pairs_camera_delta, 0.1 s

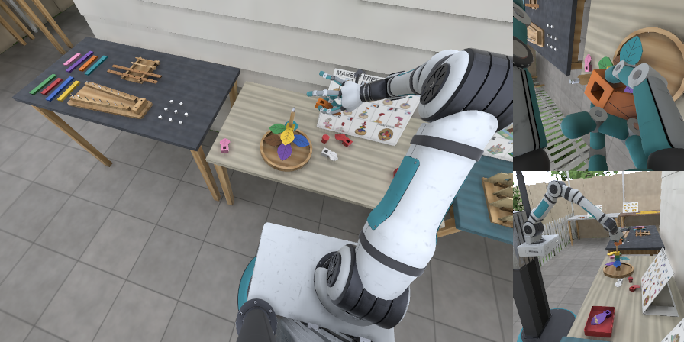R 264 -271 840, -68 -4 73, 15 97 19, 85, tips 0 -107 139, 24 -7 149, -12 -17 93, -15 18 148, -97 -32 140. Camera 1649, 0 -48 -88

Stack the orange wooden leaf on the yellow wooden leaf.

position x=-51 y=-7 z=-16 rotation rx=-0.1 ry=-4.0 rz=-6.3 grip=-15 thumb thumb_x=+0 thumb_y=+0 thumb_z=+0 index index_x=-13 index_y=+8 index_z=-7 middle middle_x=+0 middle_y=+0 middle_z=+0 ring ring_x=+12 ring_y=-11 ring_z=-7 little little_x=+0 little_y=+0 little_z=+0
